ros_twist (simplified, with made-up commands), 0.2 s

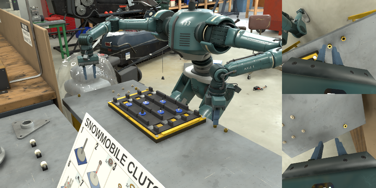R 538 -262 101, 0 0 -100, 97 -24 0, 39. L 266 417 32, 0 0 -100, 59 81 0, 21. Base. Camera 1019 1070 585, -48 -78 -40, -84 54 -5

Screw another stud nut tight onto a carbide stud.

right_twist: {linear: {x: 0.000, y: 0.000, z: 0.000}, angular: {x: 0.00, y: 0.00, z: 0.00}}
right_gripper: {position: 0.039}
left_twist: {linear: {x: 0.001, y: 0.005, z: -0.023}, angular: {x: 0.00, y: 0.00, z: 0.07}}
left_gripper: {position: 0.021}
cmd_vel: {linear: {x: 0.000, y: 0.000}, angular: {z: 0.00}}
